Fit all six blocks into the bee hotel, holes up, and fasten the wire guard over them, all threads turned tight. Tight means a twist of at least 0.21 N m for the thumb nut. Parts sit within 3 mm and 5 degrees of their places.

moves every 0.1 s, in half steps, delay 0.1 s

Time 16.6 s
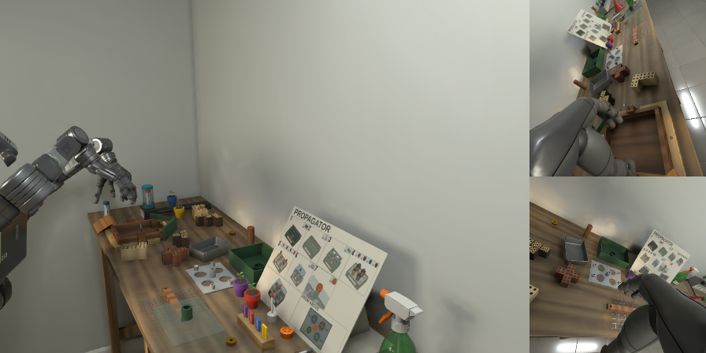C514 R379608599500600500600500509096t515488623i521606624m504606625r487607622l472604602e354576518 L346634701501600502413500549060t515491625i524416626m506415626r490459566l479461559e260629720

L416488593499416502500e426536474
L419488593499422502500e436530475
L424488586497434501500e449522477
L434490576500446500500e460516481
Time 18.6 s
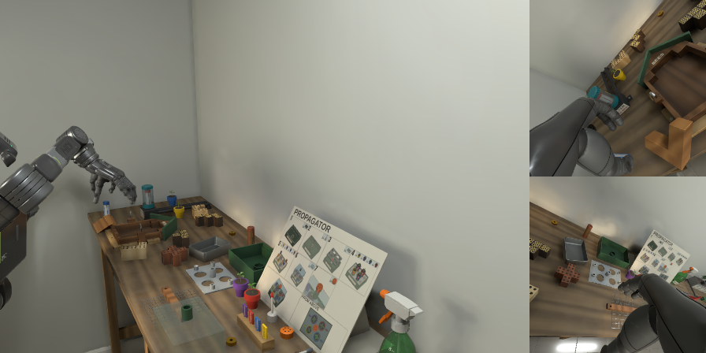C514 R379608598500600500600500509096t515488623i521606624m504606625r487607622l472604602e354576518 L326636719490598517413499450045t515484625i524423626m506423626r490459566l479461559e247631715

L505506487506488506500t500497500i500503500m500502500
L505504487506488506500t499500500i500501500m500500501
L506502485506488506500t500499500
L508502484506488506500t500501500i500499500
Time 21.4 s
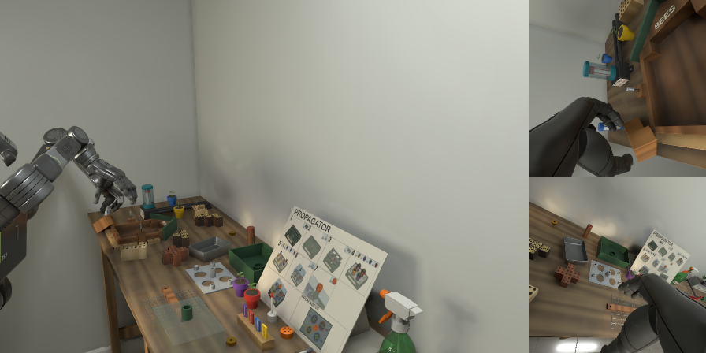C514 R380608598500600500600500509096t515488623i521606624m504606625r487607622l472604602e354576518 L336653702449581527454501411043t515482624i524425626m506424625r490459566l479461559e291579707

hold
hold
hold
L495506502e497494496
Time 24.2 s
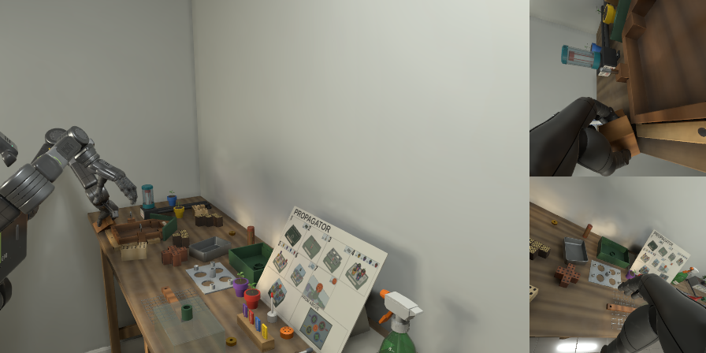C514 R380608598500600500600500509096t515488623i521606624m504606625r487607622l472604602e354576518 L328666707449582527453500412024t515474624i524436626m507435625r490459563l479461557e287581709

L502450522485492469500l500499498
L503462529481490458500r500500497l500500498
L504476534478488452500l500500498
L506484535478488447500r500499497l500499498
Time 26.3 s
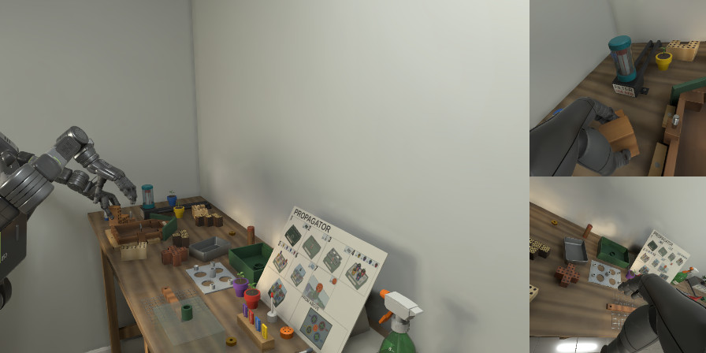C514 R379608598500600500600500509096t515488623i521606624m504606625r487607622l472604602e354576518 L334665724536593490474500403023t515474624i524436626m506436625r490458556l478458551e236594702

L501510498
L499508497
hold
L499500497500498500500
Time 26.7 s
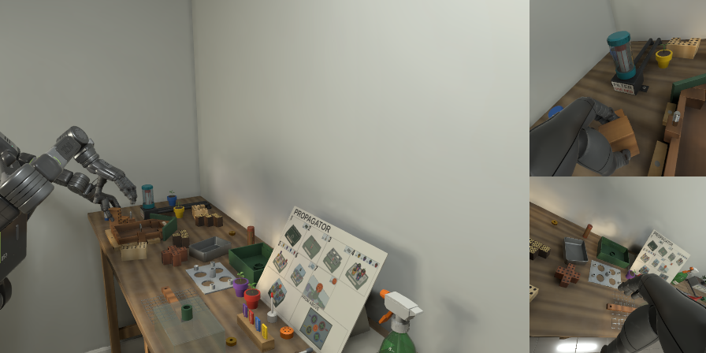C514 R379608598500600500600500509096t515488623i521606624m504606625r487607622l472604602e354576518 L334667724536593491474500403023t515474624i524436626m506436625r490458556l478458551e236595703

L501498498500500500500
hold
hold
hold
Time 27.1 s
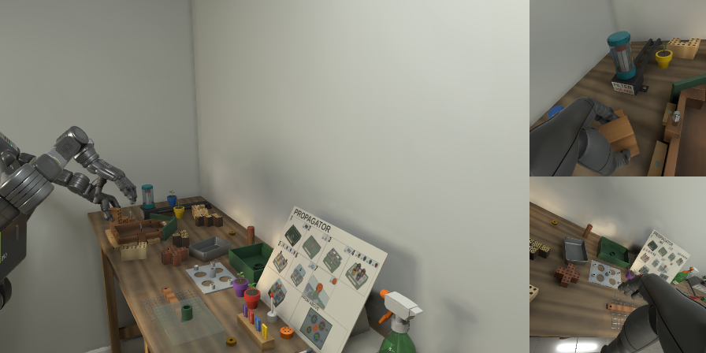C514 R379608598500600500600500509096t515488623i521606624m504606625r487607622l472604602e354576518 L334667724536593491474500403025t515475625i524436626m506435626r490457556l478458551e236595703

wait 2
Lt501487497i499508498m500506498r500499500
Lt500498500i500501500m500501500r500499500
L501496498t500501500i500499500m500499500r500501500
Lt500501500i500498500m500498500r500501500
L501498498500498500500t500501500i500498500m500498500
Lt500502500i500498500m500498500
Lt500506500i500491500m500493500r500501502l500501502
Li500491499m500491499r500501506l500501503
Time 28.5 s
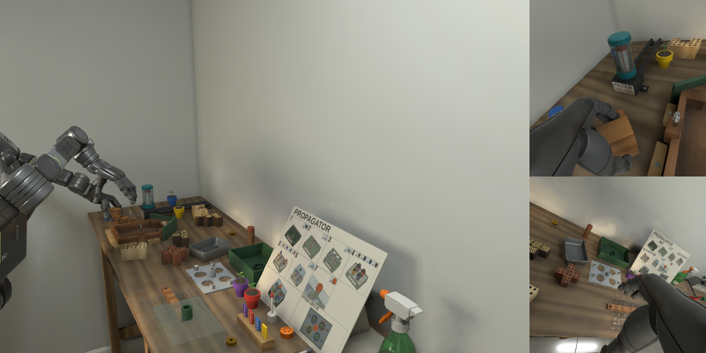C514 R379608598500600500600500509096t515488623i521606624m504606625r487607622l472604602e354576518 L334667724536593491475500403043t515483625i524424625m506424625r490460562l478460557e236595703

Lr500500502
Lr500500502
Lr500500502l500500501
Lr500500502
hold
L499496497
L499494497502500508500l501501501
L502492496505500521500
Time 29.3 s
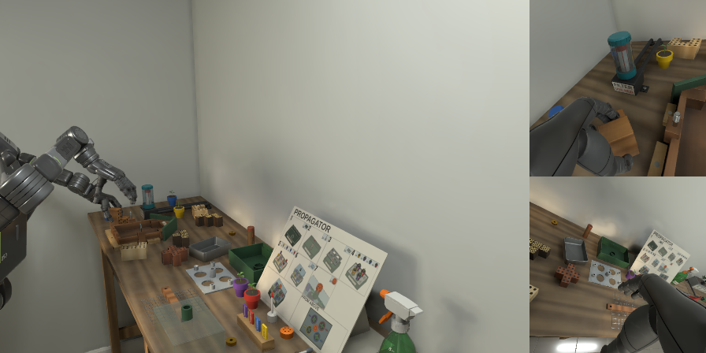C514 R379608598500600500600500509096t515488623i521606624m504606625r487607622l472604602e354576518 L334667724536593491475500403043t515483625i524424625m506424625r490460566l478460559e236595703

L508490498509500534500
L511488497511502547500
L514488496514502555500
L514490494514502558500
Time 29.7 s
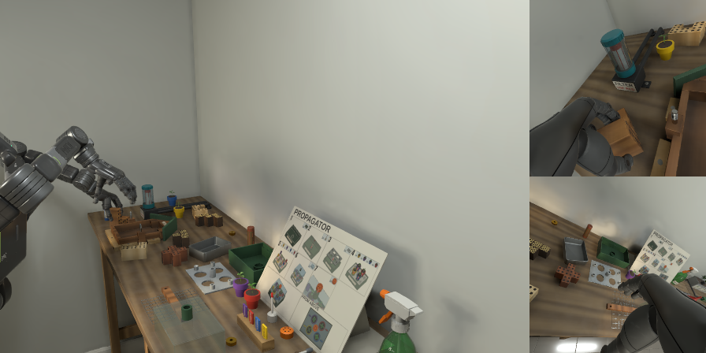C514 R379608598500600500600500509096t515488623i521606624m504606625r487607622l472604602e354576518 L334665724517598496475500403043t515483625i524424625m506424625r490460566l479461560e244593707

L514494494517500557500
L514498494515500556500
L510500494513500543500
L505502496507500529500
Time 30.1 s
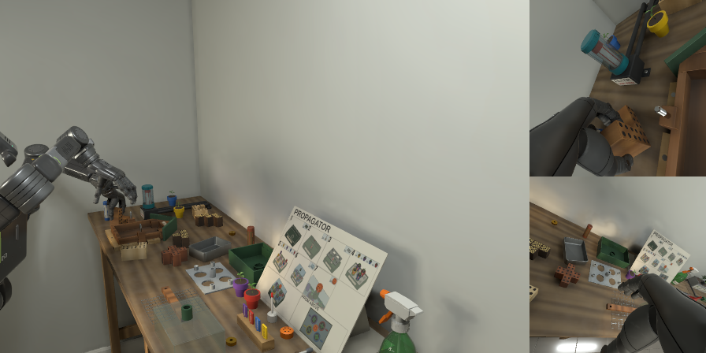C514 R379608598500600500600500509096t515488623i521606624m504606625r487607622l472604602e354576518 L336664723475597506474500403043t515483625i524424625m506424625r490460566l479461560e268604719

L501502498506500519500
L503502499505500516500
L503502499505500516500e530558512
L500504500505500516500r500501501e529528504
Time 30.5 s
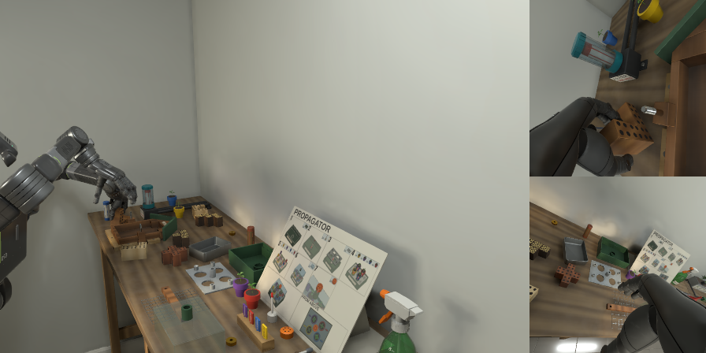C514 R379608598500600500600500509096t515488623i521606624m504606625r487607622l472604602e354576518 L336664723463592509474499403043t515483625i524424625m506424625r490460566l479461560e273611721

L501504498505500516500e530494500
L501506498507500520500e540448492
L504508497508500527500
L506510497509502530500e574400472
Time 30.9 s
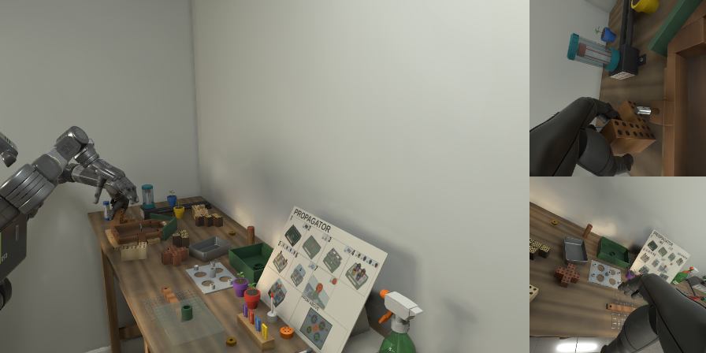C514 R379608598500600500600500509096t515488623i521606624m504606625r487607622l472604602e354576518 L335664724450586513475500403043t515483625i524424625m506424625r490460565l479461560e282607720

L507512495506502526500e572414468
L505512496504502522500r500500502e562436470
L501514498501500514500e540466481
hold
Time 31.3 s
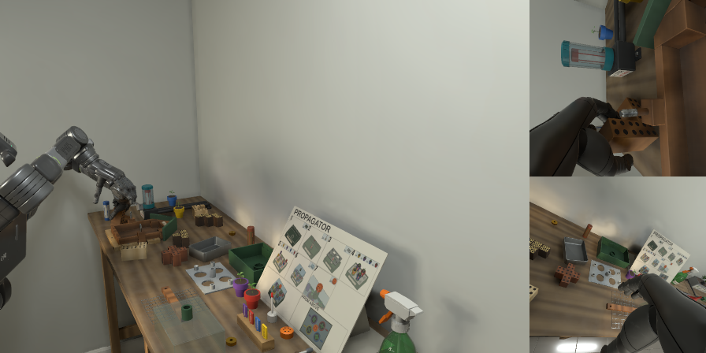C514 R379608598500600500600500509096t515488623i521606624m504606625r487607622l472604602e354576518 L336664723437576517474500403043t515483625i524424625m506424625r490460565l479461560e292595716

hold
hold
L498510499e502494496
L497506501e504486493
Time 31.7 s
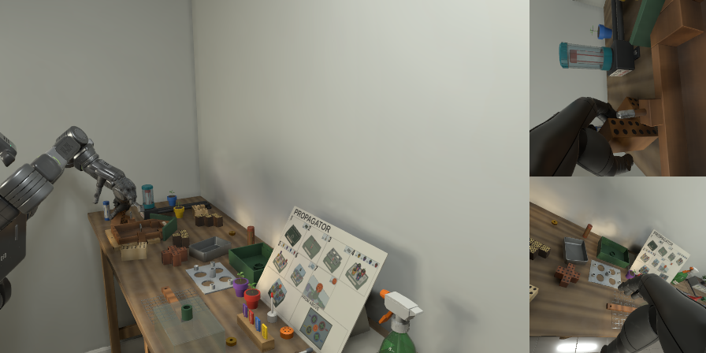C514 R379608598500600500600500509096t515488623i521606624m504606625r487607622l472604602e354576518 L336664723436575517475500403043t515483625i524424625m506424625r490460565l479461560e294593715

L497504501r500500503e503480490
L498500499e506478489
L498498499e507478488
L500496500e507478488
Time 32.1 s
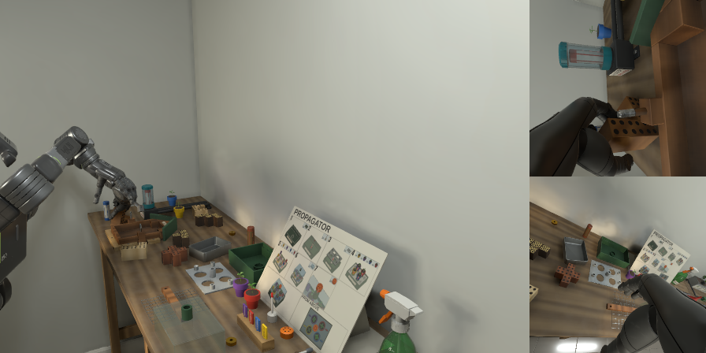C514 R379608598500600500600500509096t515488623i521606624m504606625r487607622l472604602e354576518 L335664723435574517474499403043t515483625i524424625m506424625r490460566l479461560e294590713

L500496500e507478488
L501494498r499500501e507480488
Lr500500499e505486491
hold
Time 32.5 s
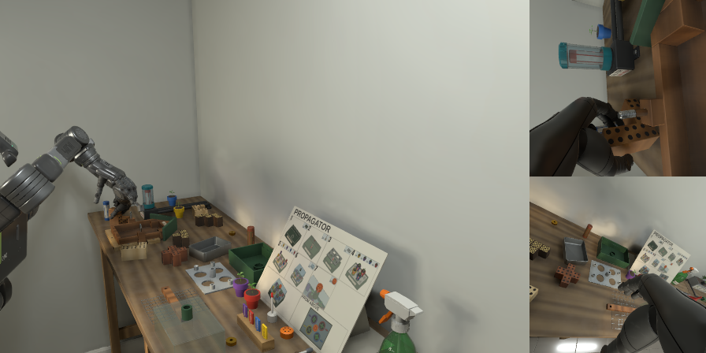C514 R380608598500600500600500509096t515488623i521606624m504606625r487607622l472604602e354576518 L336664723435574517474499403043t515483625i524424625m506424625r490460568l479461560e295586711

hold
Lr500500499
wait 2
L500504496500504500500
L501510494t500496500i500502500m500503500
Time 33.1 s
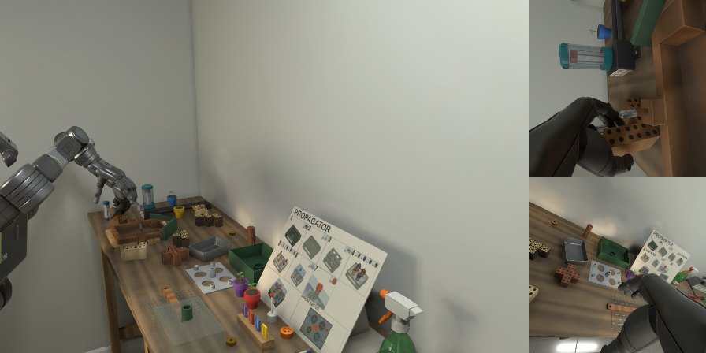C514 R380608598500600500600500509096t515488623i521606624m504606625r487607622l472604602e354576518 L336663724435574517474499403043t515483625i524424625m506424625r490460566l479461560e295586710

L501510494502504501500t500494500i500504500m500505500
Li500504500m500505500
Lt500495500i500504500m500505500
L497496496t500495500i500504500m500505500
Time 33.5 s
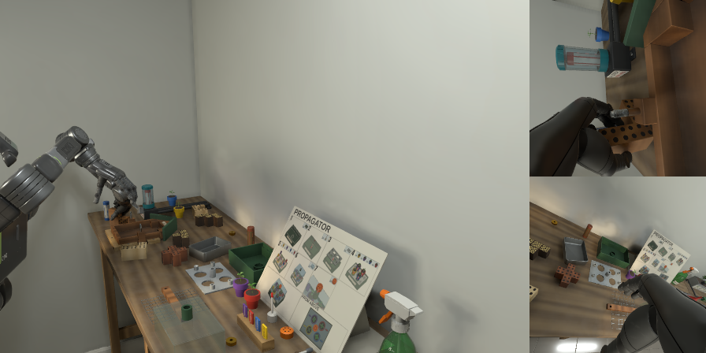C514 R380608598500600500600500509096t515488623i521606624m504606625r487607622l472604602e354576518 L336665723435574519472500404033t515477625i524428625m506429625r490460566l479461560e297586710

Lt500495500i500504500m500505500
Lt500495500i500504501m500505500
Lt500500499i500504500m500500499
Lt500498499i500501500m500502499
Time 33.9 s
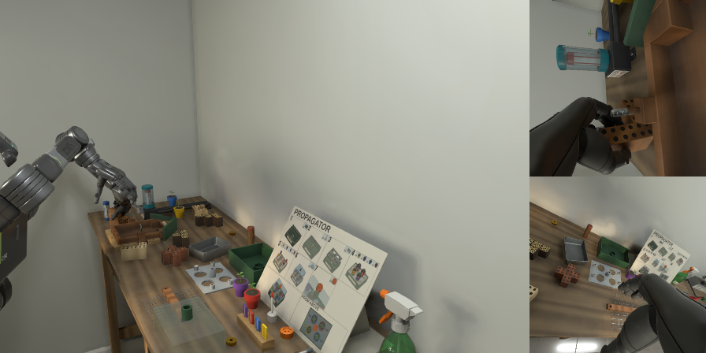C514 R380608598500600500600500509096t515488623i521606624m504606625r487607622l472604602e354576518 L336665723435574519472500404026t515474625i524432626m506433626r490460566l479461560e297586710

Lt500490498i499503499m500505498r500500499l500500499
Lt501482496i499506498m500508498r500500497l500500497
Lt501478494i499509498m500510497l501500497
Lt501480494i499509497r500500497
Lr500500497l501499497
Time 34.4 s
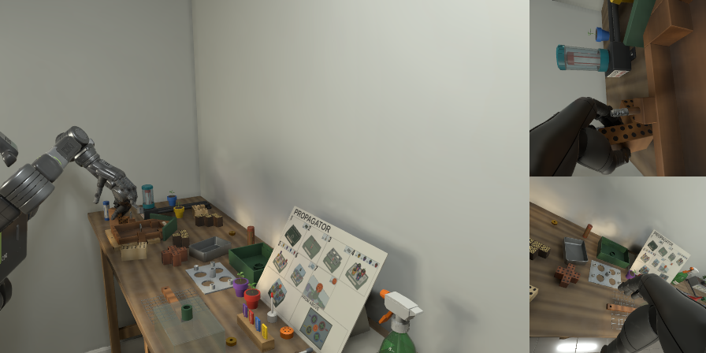C514 R380608598500600500600500509096t515488623i521606624m504606625r487607622l472604602e354576518 L336665723435574519472500404024t516472625i524433626m506434626r490460564l479461557e297586710

Lr500500497
Lr500500497l500500498
Lr500500497l500500498
hold
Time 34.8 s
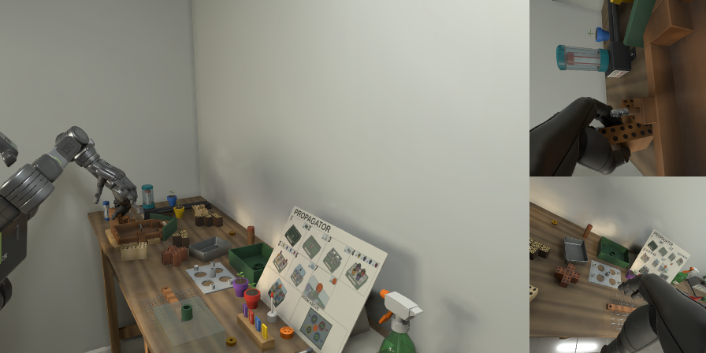C514 R380608598500600500600500509096t515488623i521606624m504606625r487607622l472604602e354576518 L336665723435574519472500404024t516472625i524433625m506434626r490460560l479460554e297586710

hold
L498486499499500497500r500499498l500499499e493490496
L496476498499500493500e481478492
L493470501495498475500e445476498
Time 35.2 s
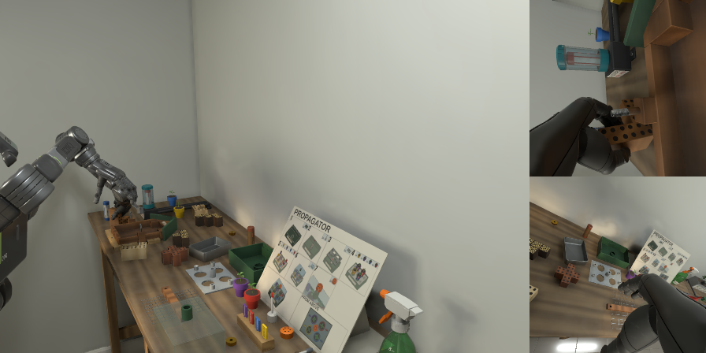C514 R380608598500600500600500509096t515488623i521606624m504606625r487607622l472604602e354576518 L336664723436574518472500404024t516472624i524433625m506434626r490460558l479460552e295584710

L486476501492496455500m499511496r499499499l500499499e406496511
L483484502489494444500
L484490500490494442500
L487494500491494445500r500498499
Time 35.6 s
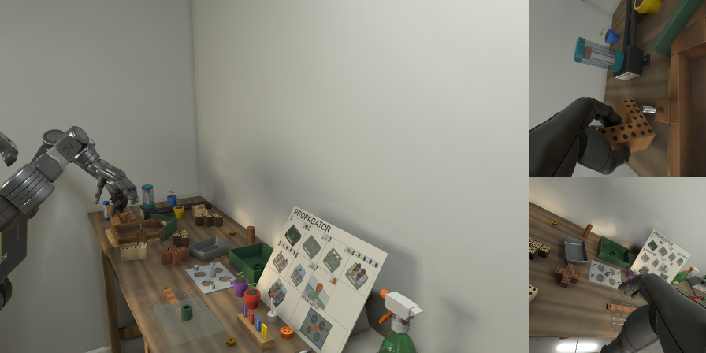C514 R379608598500600500600500509096t515488623i521606624m504606625r487607622l472604602e354576518 L334661723459590512475502403024t515472624i524433625m506434626r490459557l478458551e275585712

L487494500491494445500
L484498500491494445500e392504476
L484500500490494442500
L484506500489494444500
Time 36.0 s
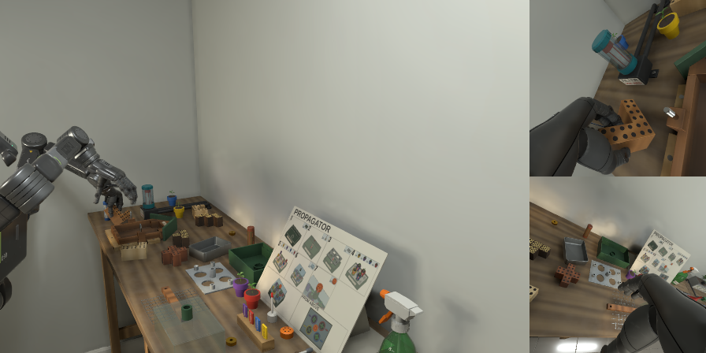C514 R380608598500600500600500509096t515488623i521606624m504606625r487607622l472604602e354576518 L333662724495600505480504402024t515472625i524433625m506434626r490457556l478458551e255586708

L483506502491494445500
L483512502491494445500
L484514500489494444500
L484518500489494444500
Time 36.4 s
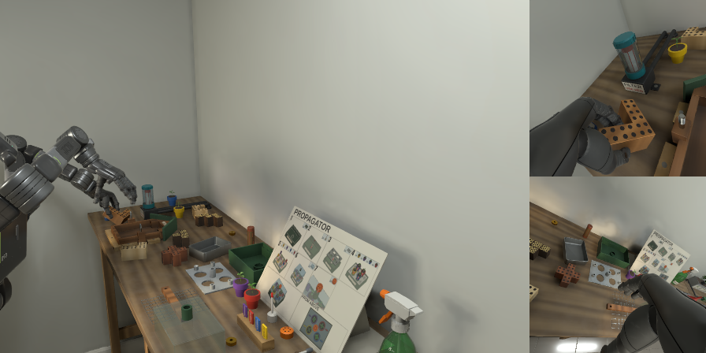C514 R379608598500600500600500509096t515488623i521606624m504606625r487607622l472604602e354576518 L332664724532595499485504401024t515472625i524433625m506434626r490457556l478458551e238589701

L484522500491494445500
L487528500491496450500
L489530499492496455500
L491524500495496468500
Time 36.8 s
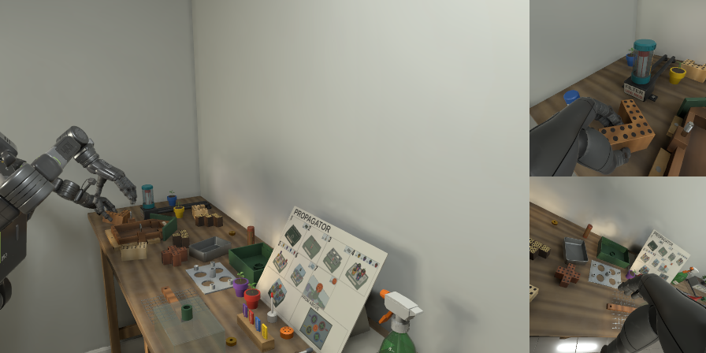C514 R379608598500600500600500509096t515488623i521606624m504606625r487607622l472604602e354576518 L330668724563577494489501401024t515472625i524433625m506434626r490457556l478458551e223604696

L494516499496496478500
L498506499498498487500
hold
hold
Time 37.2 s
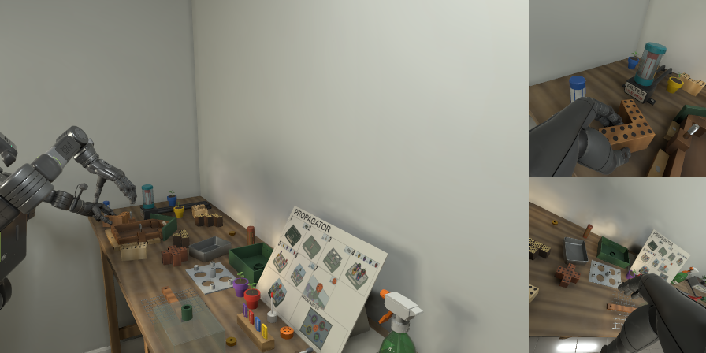C514 R379608598500600500600500509096t515488623i521606624m504606625r487607622l472604602e354576518 L329671724574567493491500400024t515472625i524433625m506434626r490457556l478458551e219613694

hold
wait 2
L499498497
L499502497
L501506498
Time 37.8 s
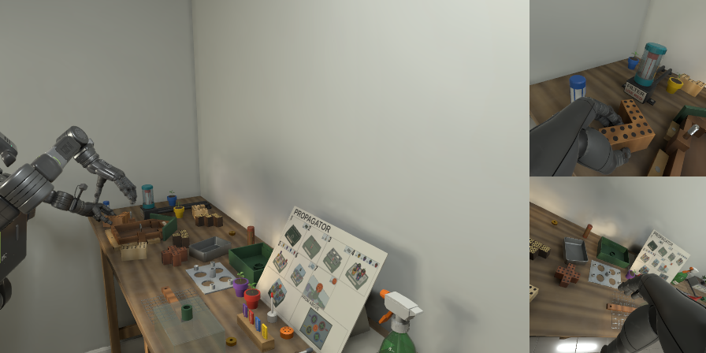C514 R379608598500600500600500509096t515488623i521606624m504606625r487607622l472604602e354576518 L329671724574567493491500400024t515472625i524433625m506434626r490457556l478458551e219613694

L501508498
L501508498
L501506498
L501506498
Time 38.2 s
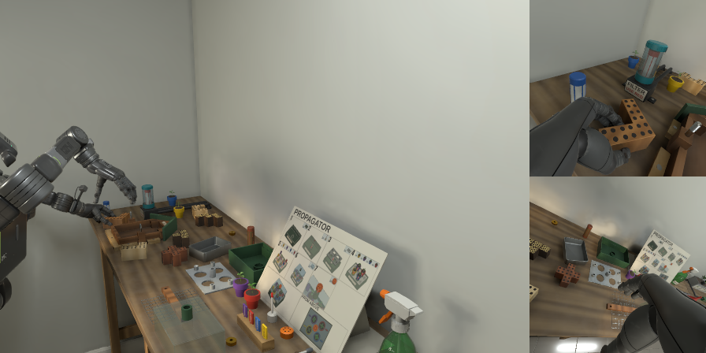C514 R379608598500600500600500509096t515488623i521606624m504606625r487607622l472604602e354576518 L329672724574567494491500400024t515472625i524434625m506434625r490457556l478458551e219614694

L501498498
hold
hold
L501498498
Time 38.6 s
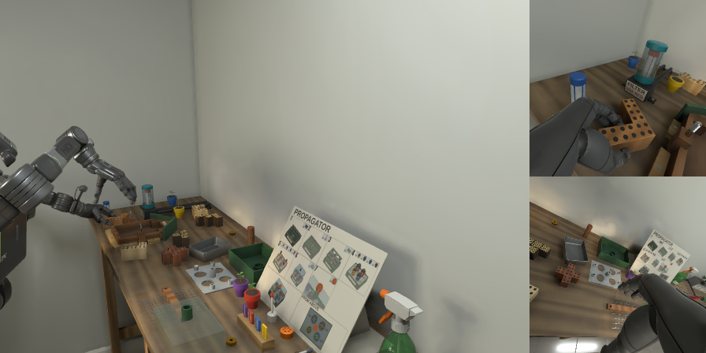C514 R379608598500600500600500509096t515488623i521606624m504606625r487607622l472604602e354576518 L329672724574567494491500400024t515472625i524434625m506434626r490457556l478458551e219614694

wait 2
Lt501487497i499505499m500507498
Lt500497500i500501500m500502500
L500496500t500501500i500499500m500499500
Lt500501500i500499500m500499500
Lt500501500i500498500m500498500
Lt500502500i500497500m500497500
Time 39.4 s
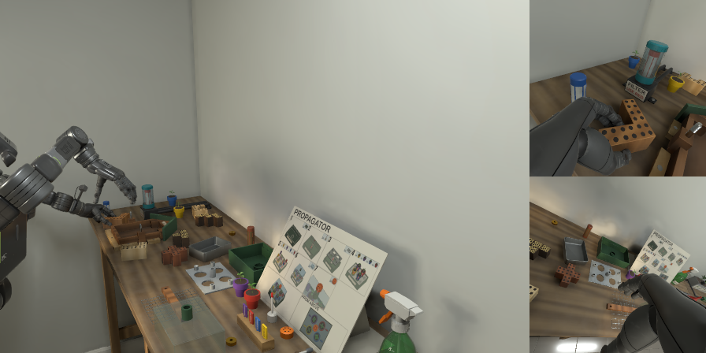C514 R379608598500600500600500509096t515488623i521606624m504606625r487607622l472604602e354576518 L329672724574567494491500400028t515475625i524432625m506432626r490457556l478458551e219614694

Lt500507499i500493500m500493499r500501502l500501501
Lt500507499i500493500m500493499r500503503l500501504
Li500496500r500502506l500501503
Lt500502500r500501504l501501505
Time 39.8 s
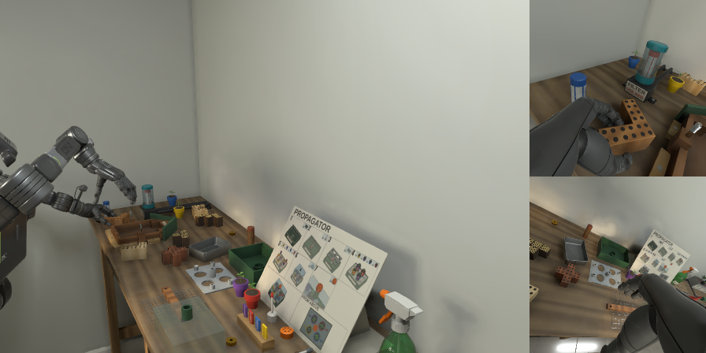C514 R379608598500600500600500509096t515488623i521606624m504606625r487607622l472604602e354576518 L329672724574567494491500400041t515481624i524425625m506425625r490459558l478459553e219614694

Ll500500503
Lr500500502l500500503
Lr500500502
Lr500500502
Lr500500502l501500501
